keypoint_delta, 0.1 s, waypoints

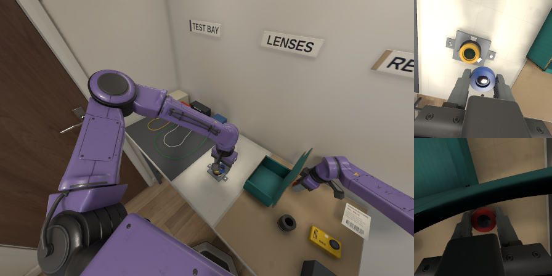R 435 637 286, -11 99 12, 74 0 67, 43. L 70 547 329, 1 100 0, 80 -1 -61, 43. Base. Camera 657, 0 73 68, 100 0 0

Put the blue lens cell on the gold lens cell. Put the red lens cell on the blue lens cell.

R500500501508500508490500491 L486515530488500509508499492 B500500500
